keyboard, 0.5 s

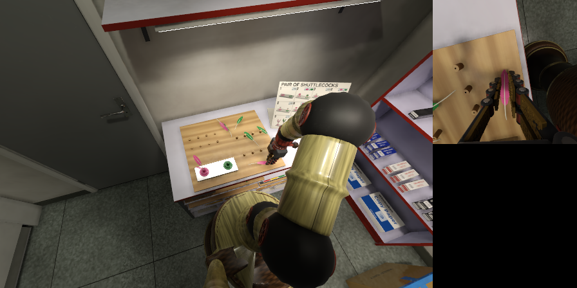R 305 849 410, -1 100 0, 10 0 -99, 14. Camera 898, 0 85 52, 100 0 0

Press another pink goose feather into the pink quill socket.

> a19 f5 s2 k1 j6
